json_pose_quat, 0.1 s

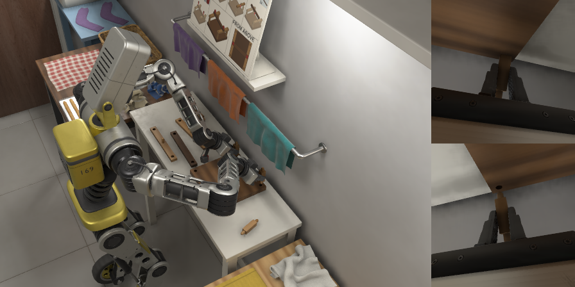R 532 -242 85, 71 0 -71, 0 100 1, 19. L 532 -51 58, 71 0 -71, 0 100 0, 19. Base. Camera -246 -1232 1485, 36 61 -70, 87 -49 1
{"right": {"position": [0.532, -0.242, 0.085], "rotation": [0.384, 0.002, 0.923, 0.003], "gripper": 0.019}, "left": {"position": [0.532, -0.051, 0.058], "rotation": [0.383, -0.001, 0.924, -0.002], "gripper": 0.019}, "base": [0.000, 0.000, 0.000]}

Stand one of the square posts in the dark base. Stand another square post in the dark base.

{"right": {"position": [0.532, -0.242, 0.084], "gripper": 0.000}, "left": {"gripper": 0.000}}
